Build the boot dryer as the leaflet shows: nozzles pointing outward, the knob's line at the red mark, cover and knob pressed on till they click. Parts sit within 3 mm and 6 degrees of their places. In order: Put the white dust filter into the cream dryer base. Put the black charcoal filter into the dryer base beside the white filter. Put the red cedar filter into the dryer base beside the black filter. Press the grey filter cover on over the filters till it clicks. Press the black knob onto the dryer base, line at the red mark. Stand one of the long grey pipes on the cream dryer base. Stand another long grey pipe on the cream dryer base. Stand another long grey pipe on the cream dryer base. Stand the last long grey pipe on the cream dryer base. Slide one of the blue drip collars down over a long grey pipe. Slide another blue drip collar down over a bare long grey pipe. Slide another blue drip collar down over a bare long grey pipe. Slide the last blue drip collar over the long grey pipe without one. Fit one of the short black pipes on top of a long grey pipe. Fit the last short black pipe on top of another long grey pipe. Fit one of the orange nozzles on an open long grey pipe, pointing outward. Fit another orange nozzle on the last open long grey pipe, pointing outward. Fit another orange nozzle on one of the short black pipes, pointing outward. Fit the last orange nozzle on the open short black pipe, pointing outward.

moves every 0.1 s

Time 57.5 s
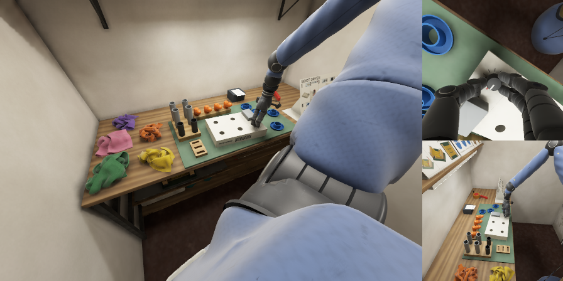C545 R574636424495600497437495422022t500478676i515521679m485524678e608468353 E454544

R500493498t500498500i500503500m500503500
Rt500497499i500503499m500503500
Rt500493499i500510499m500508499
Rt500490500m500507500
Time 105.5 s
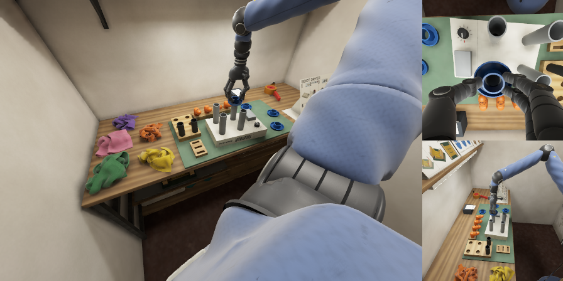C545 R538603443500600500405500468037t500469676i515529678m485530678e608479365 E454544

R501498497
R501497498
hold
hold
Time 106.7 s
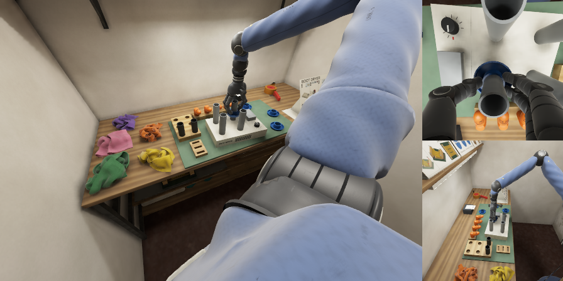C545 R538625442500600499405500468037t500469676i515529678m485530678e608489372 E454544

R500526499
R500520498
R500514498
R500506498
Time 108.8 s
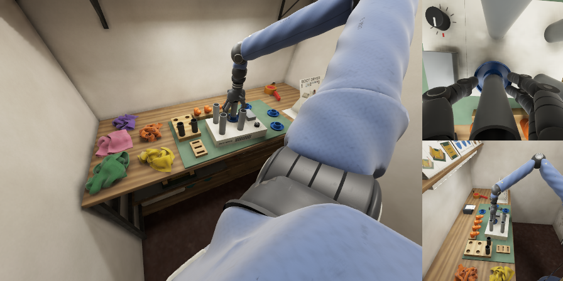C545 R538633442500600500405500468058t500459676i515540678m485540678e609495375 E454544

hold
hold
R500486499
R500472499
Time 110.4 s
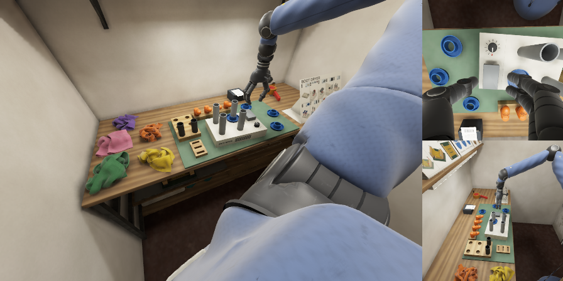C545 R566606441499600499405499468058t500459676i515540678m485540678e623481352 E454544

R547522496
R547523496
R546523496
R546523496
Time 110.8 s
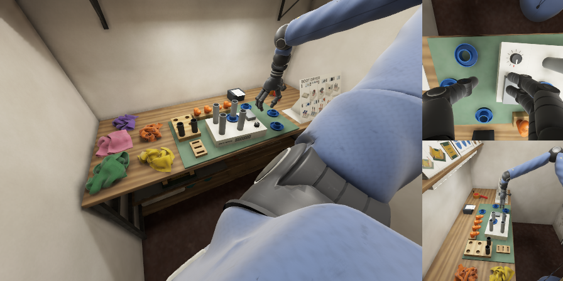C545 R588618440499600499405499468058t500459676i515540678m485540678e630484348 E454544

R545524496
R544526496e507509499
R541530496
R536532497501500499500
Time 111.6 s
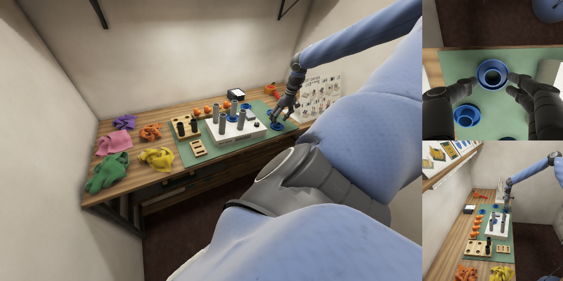C545 R614642439499600499405499468058t500459676i515540678m485540678e636493348 E454544

hold
hold
R500506499t500504500i500496500m500496500
R500514499t500505500i500495500m500495500
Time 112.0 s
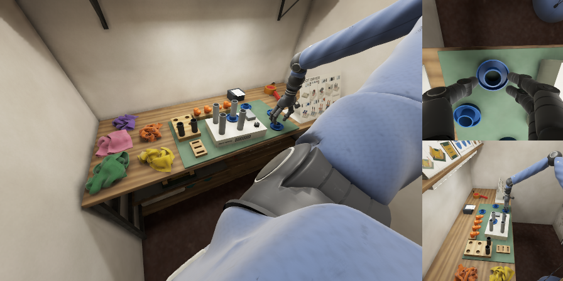C545 R614642439500600500405500468058t500459676i515539678m485540678e636493348 E454544

R500517499i500495500
R500513499t500505500i500495500m500495500
R500506499t500505500i500495500m500495500
R500500499t500505500i500495500m500495500
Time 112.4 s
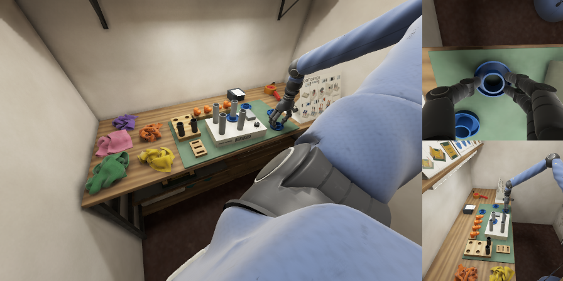C545 R614648439500600500405500468045t500465676i515533678m485533678e636497350 E454544

Rt500505500i500495500m500495500
Rt500505500i500495500m500495500
Rt500501500i500499500m500499500
Rt500505499i500496499m500496499
Rt500511497i500492498m500492498
Rt500515495i500488497m500489497
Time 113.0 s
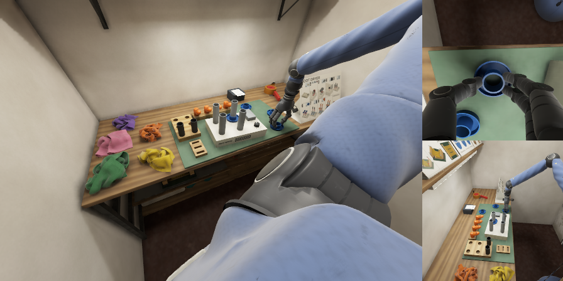C545 R614648439500600500405500468038t500469677i515529678m485530678e636497350 E454544

R499496498
R498484498t500515496i500487497m500488497
R495470497
R485458494499500499500
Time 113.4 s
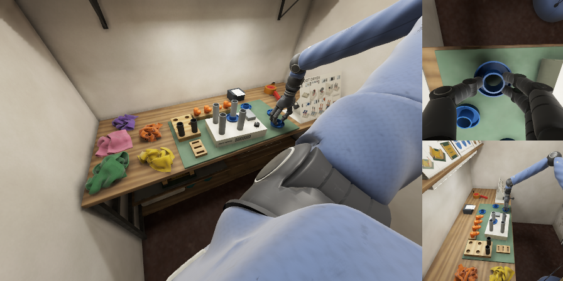C545 R613643439500600500405500468037t500470676i515529678m485530678e636493348 E454544

R473454491497500499500
R465455489496500499500
R461459488496500499500
R458462487496500499500
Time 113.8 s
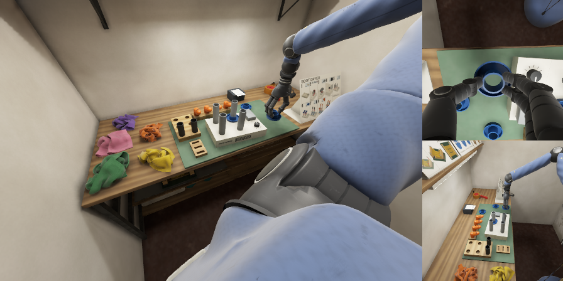C545 R598623434502600496405501468037t500470677i515529678m485530678e632484345 E454544

R456464487496500499500
R454465487495500499500
R453466485495500499500
R453467486495500499500e480488511
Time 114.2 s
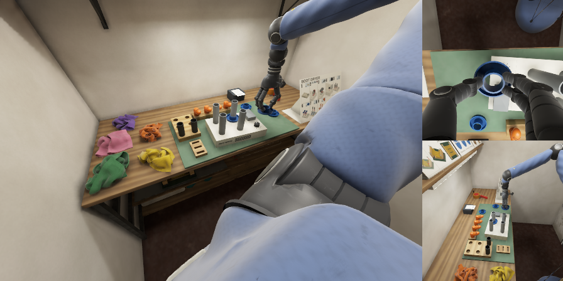C545 R579608429504599491405501468037t500470677i515529678m485530678e625478347 E454544

R454467485495500500500e478487511
R453468485495500500500e477487512
R451471485496500500500e477489513
R450477485496500499500
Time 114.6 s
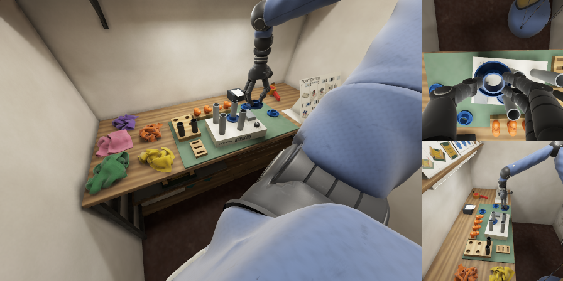C545 R559596423506599485405501468037t500470677i515529678m485530678e616471350 E454544

R451486485
R463503488497501500500
R479516492
R492515496
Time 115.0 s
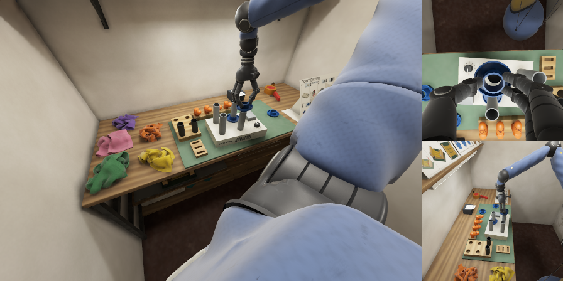C545 R546599419507598482405501469037t500470677i515529678m485530678e610471357 E454544

R498505498
hold
hold
hold
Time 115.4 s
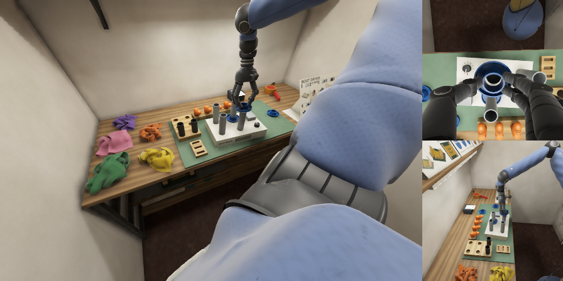C545 R546599419506598482405500469037t500470677i515529678m485530678e610472357 E454544

R499502499
R499504498499500501500
R500503495
R502501493501500500500
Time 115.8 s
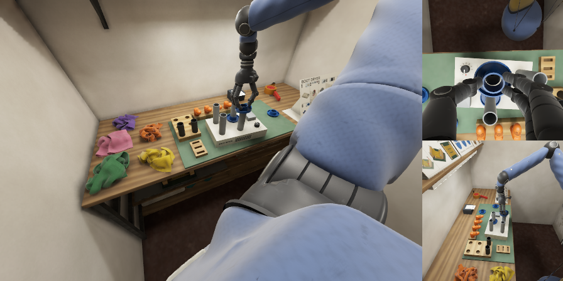C545 R545601418505598481405499469037t500470677i515529678m485530678e611474358 E454544

R502501493505500501500
R502501494509500503500
R502502495512500504500
R501503495512500504500
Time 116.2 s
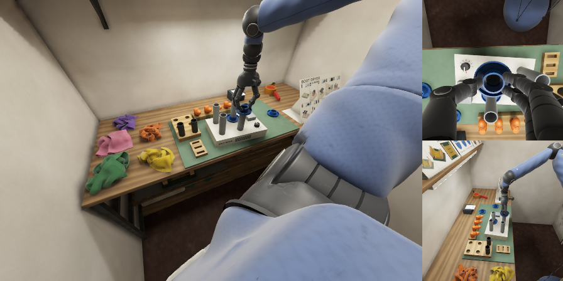C545 R546603417502600494405500469037t500470677i515529678m485530678e620477352 E454544

R500502496508500503500
hold
hold
R499498499
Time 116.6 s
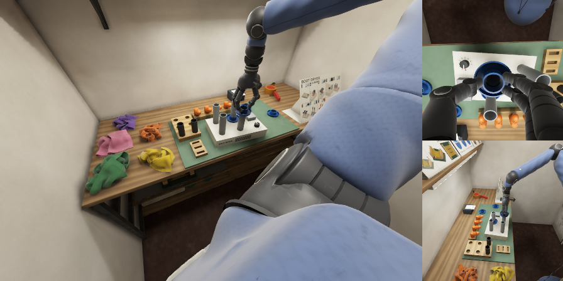C545 R546603417500600499405499469037t500470677i515529678m485530678e624479349 E454544

R500500499
R500511498
R500523498
R500531499e501517514
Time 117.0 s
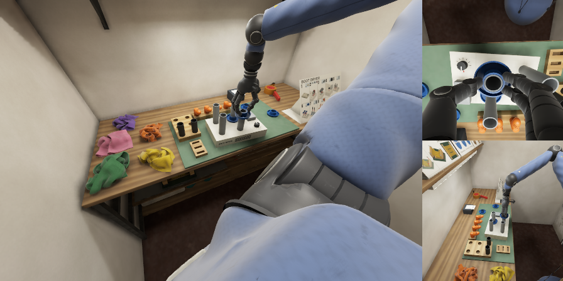C545 R546608417500600499405499469037t500470677i515529678m485530678e625482352 E454544

R500534499
R500534498
R499533498
R500530499
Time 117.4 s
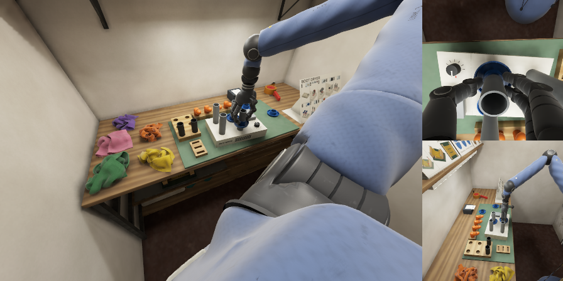C545 R546625417500600499405499469037t500470677i515529678m485530678e625489358 E454544

R500526499
R500520499
R500514498
R500506498
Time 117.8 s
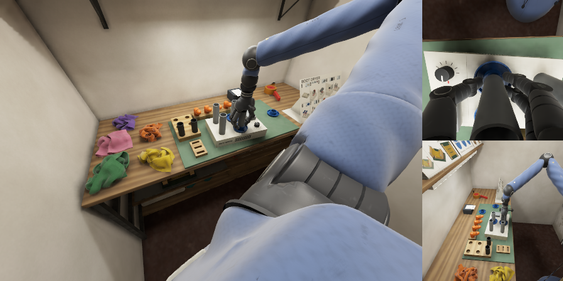C545 R546634417500600499405499469037t500470676i515529678m485530678e625495362 E454544

R500501498
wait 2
R500499499t500508498i500494498m500494499
R500498499t500499500i500499500m500499500
R500497499t500498500i500501500m500501500
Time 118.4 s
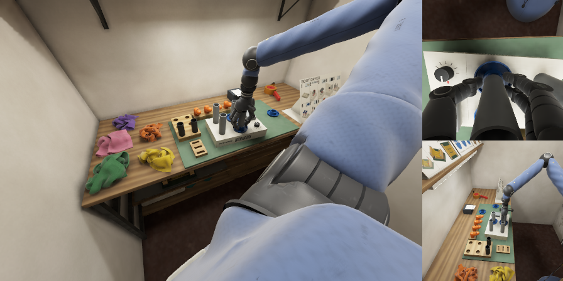C545 R546633417500600499405499469039t500468677i515530678m485530678e626496362 E454544

R500496499t500497500i500503500m500503500
Rt500497500i500504500m500504500
Rt500493500i500509500m500508500
Rt500492500i500509500m500508500
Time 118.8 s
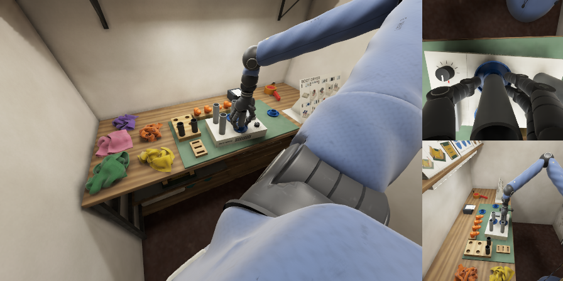C545 R546633417500600499405499469050t500463677i515535679m485536678e625495362 E454544

Rt500494500
hold
R500496498
R500486498
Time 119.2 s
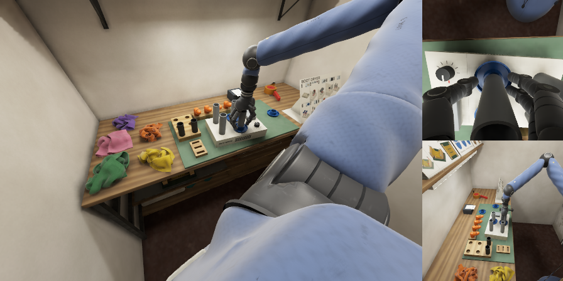C545 R546632417500600499405499469059t500459677i515540679m485540678e626495361 E454544

R500473498
R500459499e498477485
R499449498
R499444499
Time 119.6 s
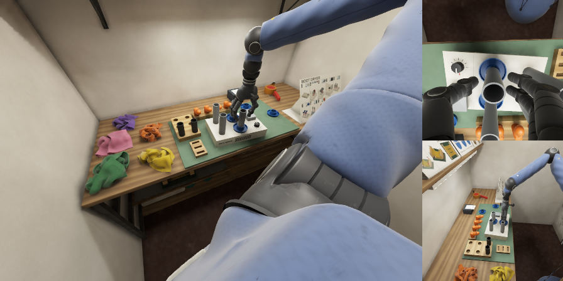C545 R546614417500600500405500469059t500459677i515541679m485540678e625485355 E454544

R501447501
R505455515
R510467529
R513485542i500499500e484494512
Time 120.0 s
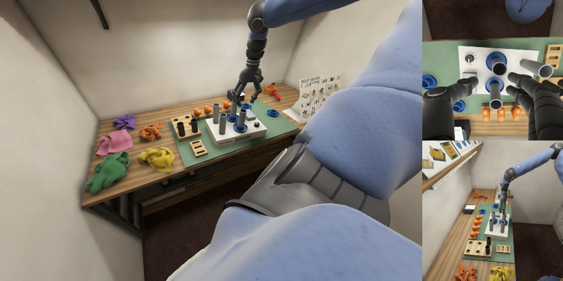C545 R549598426499600499405499469059t500459677i515541679m485540678e623477350 E454544

R515500548
R516509549
R516513548
R515514547
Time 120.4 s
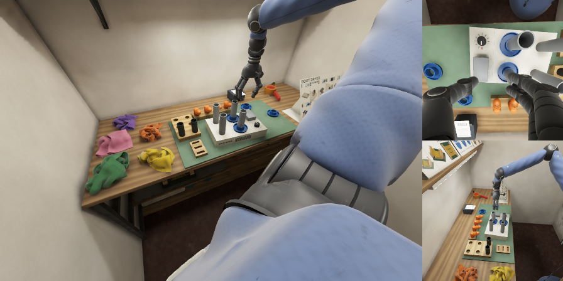C545 R555602446499600498405499469059t500459677i515540679m485540678e615479358 E454544

R515515548502499499500
R515517548
R515517548
R516517547
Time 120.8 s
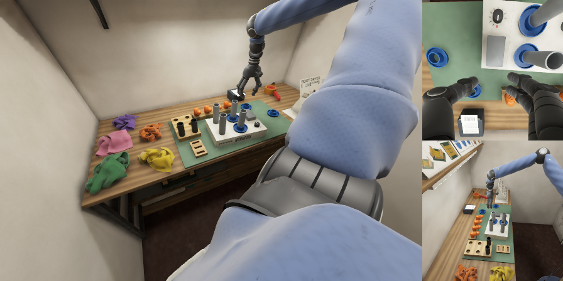C545 R561609467500600498405499468059t500459677i515540679m485540678e606485370 E454544

R516517547
R515518544
R513518540
R512520536
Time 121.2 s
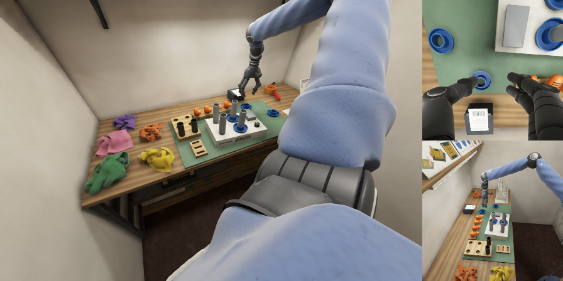C545 R567617486500600498405499468059t500459677i515540679m485540678e595492381 E454544

R512523533
R511527530
R510533527
R508539523e480532521
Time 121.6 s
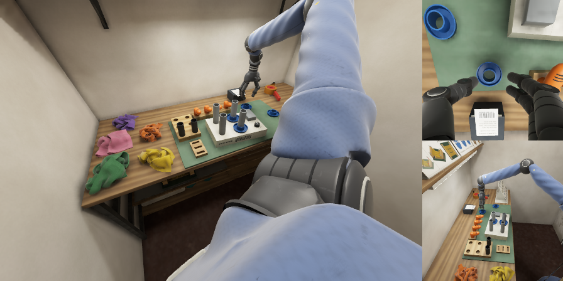C545 R571630499500600498405500468059t500459677i515540679m485540678e586502391 E454544

R505538514e485527516
R503531505502500500500
R502517499
hold
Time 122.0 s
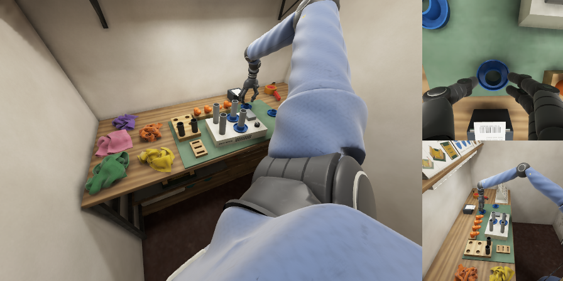C545 R573641501500600499405500468059t500459677i515540679m485540678e582509395 E454544

hold
hold
hold
R499499499
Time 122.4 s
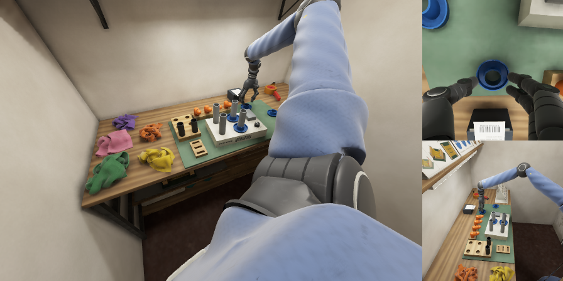C545 R572641502500600500405500468059t500459677i515540679m485540678e583509395 E454544

R499499499
hold
hold
hold
R501506498t500505500i500494500m500495500
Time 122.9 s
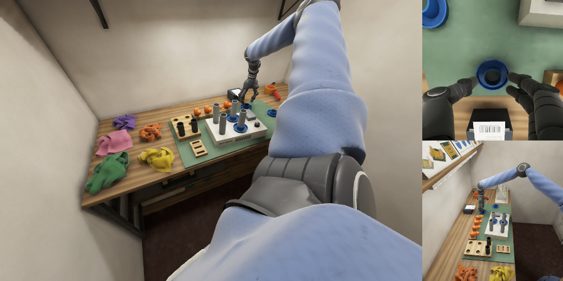C545 R572642502500600500405500468059t500459677i515540679m485540678e583509395 E454544

R502514498
R502516498500501500500t500505500i500494500m500495500
R501512498t500505500i500494500m500495500
R500506498t500505500i500494500m500494500
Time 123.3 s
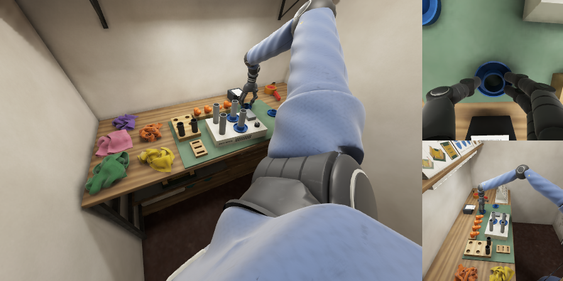C545 R573649502500600500405500469046t500465677i515533679m485534678e583513396 E454544

Rt500506500i500494500
Rt500505500i500499499m500495500
Rt500506500m500499500
Rt500505499i500494499m500496499
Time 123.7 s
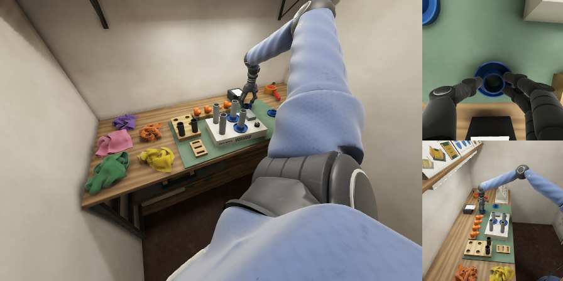C545 R573649502500600500405500469041t500468677i515532678m485531679e583514396 E454544

Rt500510497i500489498m500492498
Rt500514495i500485496m500487496
hold
Rt500515495m500487497
Ri500487497m500488497
hold
R500496498
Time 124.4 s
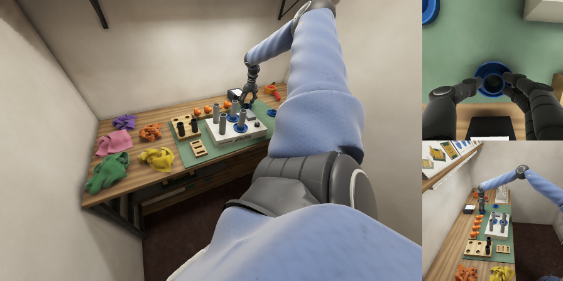C545 R573649502500600500405500469038t500469676i515529678m485530678e583514396 E454544

hold
hold
hold
R500483498
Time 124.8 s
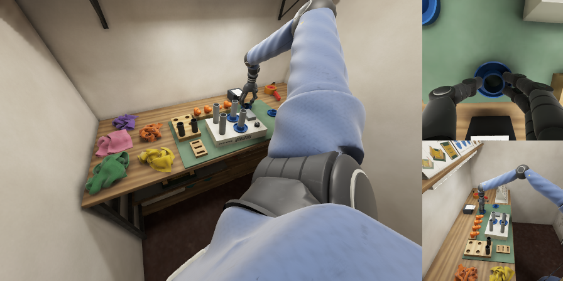C545 R573649502500600500405500469038t500469676i515529678m485530678e583513396 E454544

R499467498
R497452495
R496446491499500499500
R494444486497500499500
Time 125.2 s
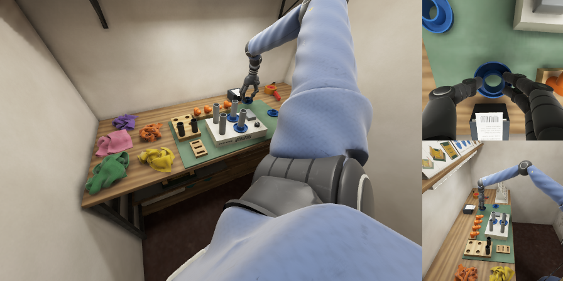C545 R572632500500600500405500469038t500469676i515529678m485530678e584503392 E454544

R490446482
R486450476497500499500
R482454469497500499500
R478462462496500499500
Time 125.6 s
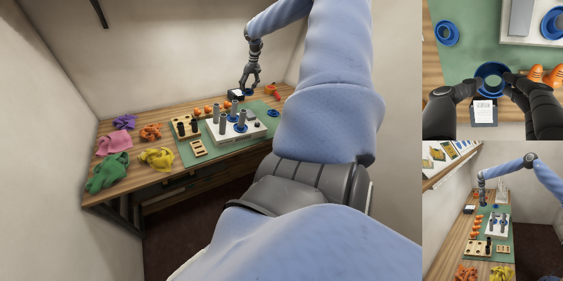C545 R567613493501600498405500468038t500469676i515529678m485530678e585489384 E454544

R476469458496500499500
R474477454496500499500
R472482452496500499500
R471486451496500499500
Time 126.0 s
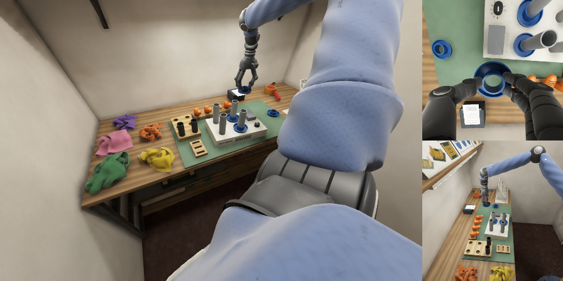C545 R556601473502600494405500468038t500469676i515529678m485530678e589479376 E454544

R471487450496500499500e503486487
R471487450496500499500
R471486450496500499500
R471486451496500500500
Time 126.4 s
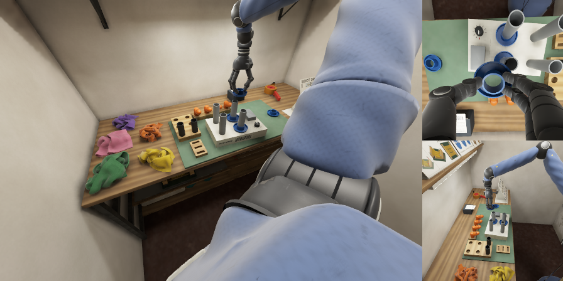C545 R544595453504599490405501468038t500469676i515529678m485530678e593472368 E454544

R471487451496500500500
R471488450
R470488450497500499500
R471489450496500499500
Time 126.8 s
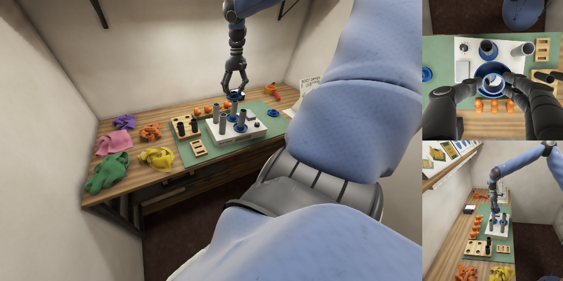C545 R532591433505599487405501468038t500469676i515529678m485530678e596468363 E454544

R470492450496500500500e500495496
R471502451
R474511454497500500500
R482521468497501500500
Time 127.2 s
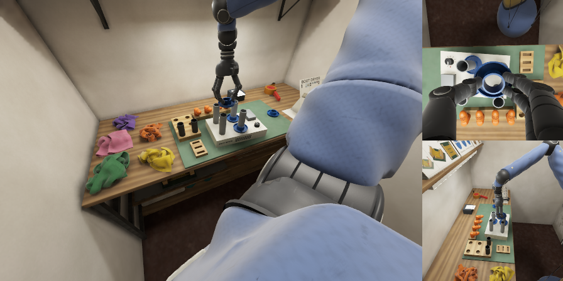C545 R520591414506599485405501468038t500469676i515529678m485530678e598467362 E454544

R489525483
R496518492
hold
R499498497
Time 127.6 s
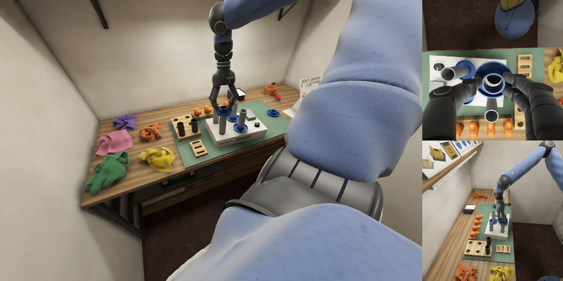C545 R518599409506598483405500469038t500469676i515529678m485530678e598471364 E454544

hold
hold
hold
R500499499
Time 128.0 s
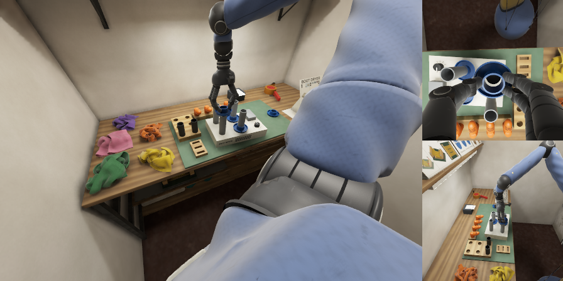C545 R517599409506598483405500469038t500469676i515529678m485530678e598471365 E454544

R501500499
hold
hold
hold
R499502498498500500500
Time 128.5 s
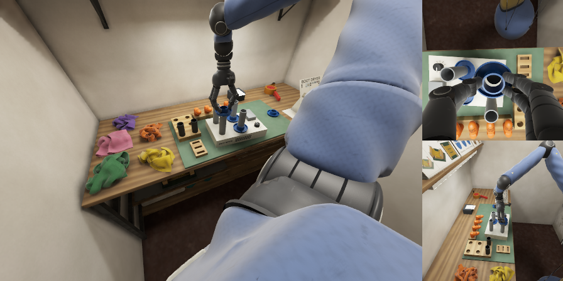C545 R518599409506598482405500469038t500469676i515529678m485530678e598471365 E454544

R498505498497500499500
R499505496
R501502494501500500500
R503501493505500502500
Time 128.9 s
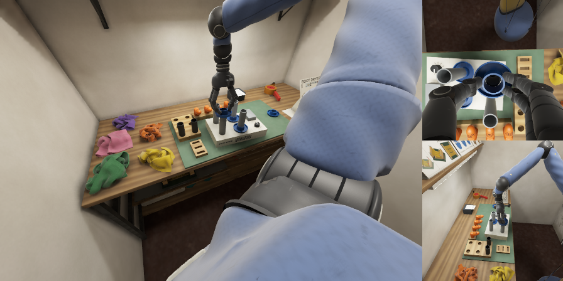C545 R517601408507598480405500469038t500469676i515529678m485530678e597472366 E454544

R502501494509500503500
R502502495512500504500
R501503496512500504500
R500502497508500503500
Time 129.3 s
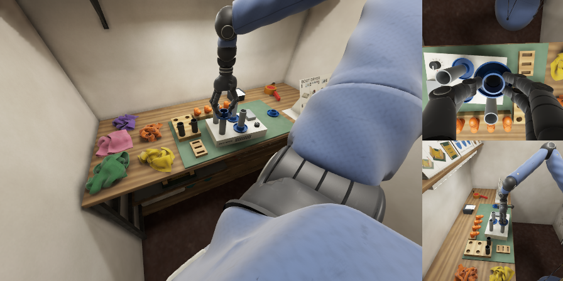C545 R518603407502600493405500469038t500469676i515529678m485530678e607476363 E454544

hold
hold
hold
hold
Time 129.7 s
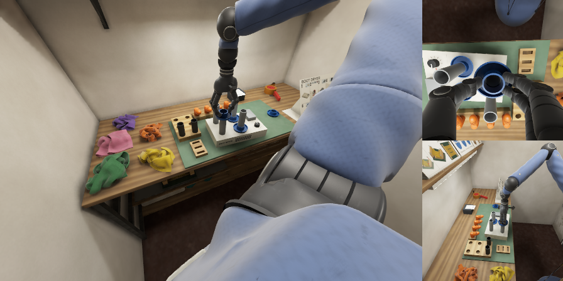C545 R518604407500600498405500469038t500469676i515529678m485530678e609477362 E454544

hold
R501497498
hold
R500498498
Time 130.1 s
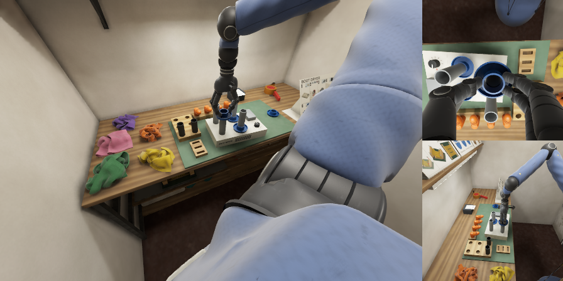C545 R518603407500600498405500469038t500469676i515529678m485530678e609477362 E454544

hold
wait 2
R500511498
R500524499
R500533499
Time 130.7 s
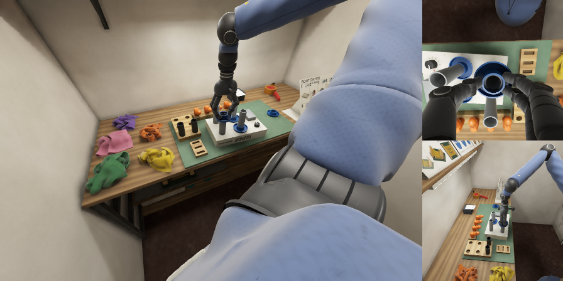C545 R518609407501600497405500469038t500469676i515529678m485530678e609479365 E454544

R500534499
R500534498e498519515
R500533498
R500529498
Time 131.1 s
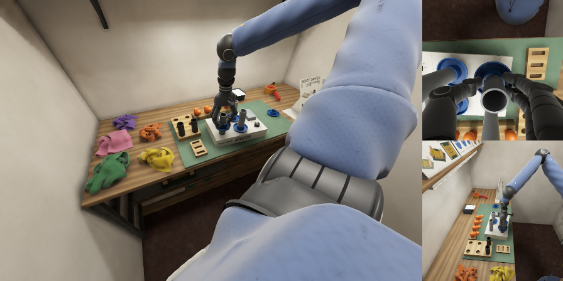C545 R518623407501600497405500469038t500469676i515529678m485530678e607486371 E454544

R500525499
R500520499
R500515499
R500507499
